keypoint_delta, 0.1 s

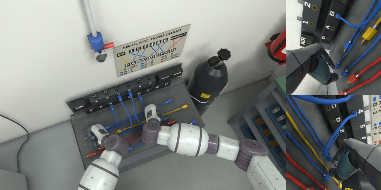R 124 1259 435, 53 80 26, -38 -5 93, 7, tips 21 39 153, 24 77 155, 8 54 93. L -246 1258 283, -56 80 -21, 40 4 -91, 7, tips 21 -39 153, 23 -78 155, 9 -55 93. Base. Camera 2059, 2 92 40, 100 -2 0

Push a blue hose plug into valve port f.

R484500520500501497497500505t500501500i500501500m500500500 L491500521503500497499500505t500500500i499500500m500500500 B500500500
